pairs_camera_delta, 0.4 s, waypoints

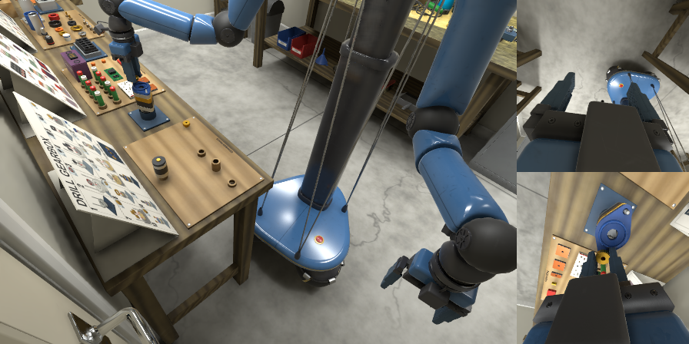R -416 -322 950, -8 66 75, -20 72 -66, 24. L 303 248 560, -7 66 75, -79 -50 36, 94. Base. Camera 1484, 7 -66 -75

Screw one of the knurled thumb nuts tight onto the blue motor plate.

R: position x=+0 y=+0 z=+1 rotation rx=-2.6 ry=+23.0 rz=+26.3 grip=-13 | L: position x=+0 y=+0 z=+0 | base forward=+0 left=+0 turn_left=+0.0
